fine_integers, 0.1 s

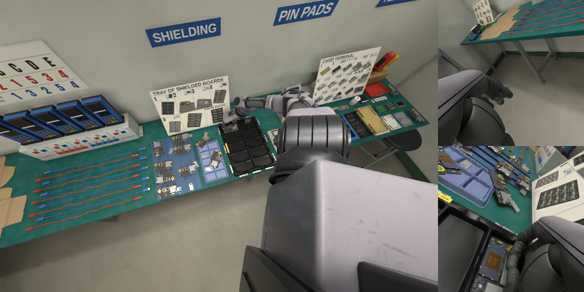R 247 -601 2, -1 1 -100, 94 33 0, 0, tips 15 40 105, 21 49 106, 5 44 66, -12 41 59, -27 38 54. L 301 358 193, 0 0 -100, -100 0 0, 96, tips 15 12 123, 26 -105 124, 5 -106 125, -16 -106 122, -40 -102 103. Base. Head -76 66. Camera 175 -59 900, 10 -40 -91, -97 -24 0
24675,-60074,218,-18100,-25566,-59,0,1529,4009,10546,2114,4939,10648,500,4390,6612,-1155,4116,5910,-2726,3808,5362,30055,35776,19306,22219,-22198,34,9600,1503,1202,12308,2592,-10546,12443,500,-10622,12529,-1612,-10634,12168,-3972,-10203,10318,0,0,0,-13261,11484

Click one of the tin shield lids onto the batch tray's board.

24554,-60004,418,-18123,-25556,-33,331,1526,3388,10841,2214,6039,10948,500,4432,7136,-1155,4016,6610,-2729,3719,5800,29927,35952,19386,22219,-22202,3,9600,1500,1198,12309,2592,-10543,12444,500,-10620,12530,-1612,-10634,12168,-3972,-10202,10318,-6,10,-1,-13250,11484
